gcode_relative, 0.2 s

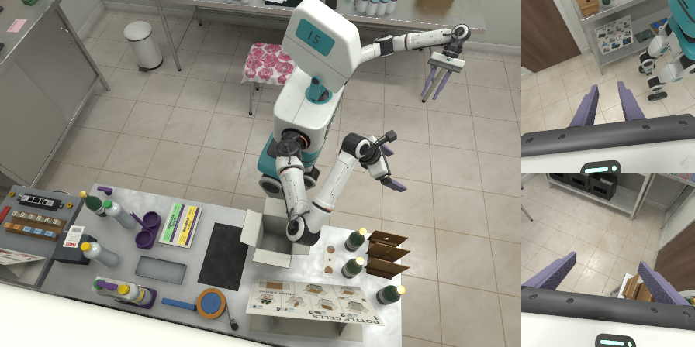R 414 -182 375, 61 35 -71, 50 -87 0, 128. L 485 331 260, -4 -64 -76, -100 6 0, 39. Base. Camera 230 -836 1315, -22 43 -88, 91 41 -2

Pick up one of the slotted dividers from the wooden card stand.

M100 (base) 57.4 0.0 0.0
